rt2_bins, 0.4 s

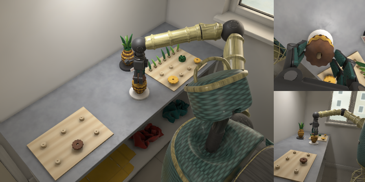R 698 -250 922, -3 2 -100, 62 -78 -4, 78. Base. Camera -132 499 1997, 51 -45 -73, -66 -75 -1

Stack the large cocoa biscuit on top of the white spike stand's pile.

0 128 128 112 128 128 128 82 128 128 128
